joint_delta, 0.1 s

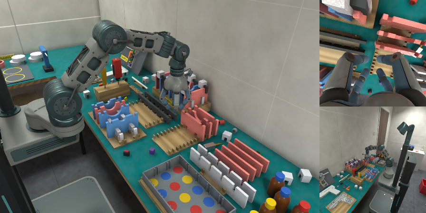R joints 71 -65 37 78 -1 66 118, 570 -202 130, -1 1 -100, -55 -84 0, 37, tips 0 -28 158, 28 0 158, 0 28 157, -28 0 158. Torso joints 531. Base. Camera -9 -923 699, 48 70 -53, 83 -56 1

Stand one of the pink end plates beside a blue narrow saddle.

R449567541432506520561501t500500500i500500500m500500500r500500500 B500500500
